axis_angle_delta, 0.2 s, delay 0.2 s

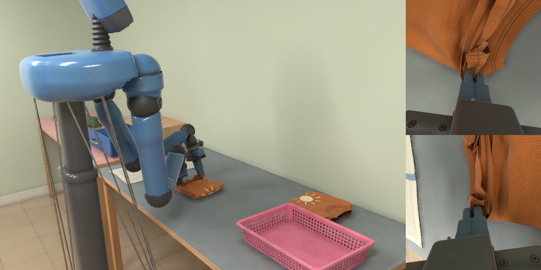R 385 169 50, 24 53 -81, 17 -85 -50, 4. L 531 193 50, 15 -20 -97, -32 92 -24, 4. Base. Camera -479 -1469 759, 51 82 -25, 84 -54 -6

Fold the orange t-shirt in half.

right position: -0.1 0.7 -0.7; rotation: 0.17 0.98 -0.05 0.3; gripper: 0.6
left position: 0.0 0.7 -0.8; rotation: 0.24 0.84 0.48 0.3; gripper: 0.5
base: 0.0 0.0 0.0
